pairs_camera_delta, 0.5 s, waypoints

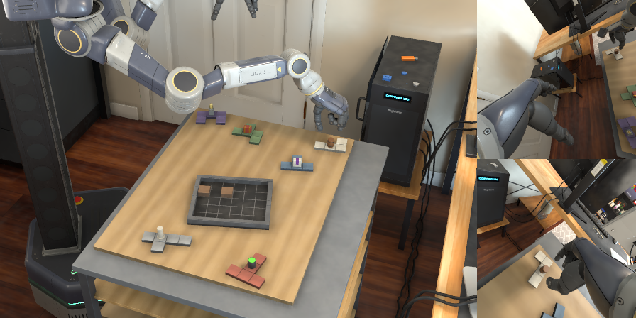R 257 -90 1795, -1 79 62, 100 3 -3, 25, tips 15 19 124, 15 74 125, 6 44 74, -10 40 67, -22 39 60. L -14 -424 1891, 0 79 62, -99 10 -13, 96, tips 15 12 123, 21 -106 124, 4 -106 125, -13 -107 122, -28 -104 102. Base. Camera 1130, 0 -79 -62

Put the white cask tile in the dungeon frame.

R: position x=+6 y=+13 z=+14 rotation rx=+0.2 ry=+0.6 rz=-0.1 thumb thumb_x=+0 thumb_y=-1 thumb_z=+0 index index_x=+0 index_y=+1 index_z=+0 middle middle_x=+0 middle_y=+0 middle_z=+0 ring ring_x=+0 ring_y=+0 ring_z=+0 little little_x=+1 little_y=+0 little_z=+0 | L: position x=+0 y=+0 z=+0 rotation rx=+0.0 ry=+0.0 rz=+0.0 | base forward=+0 left=+0 turn_left=+0.0
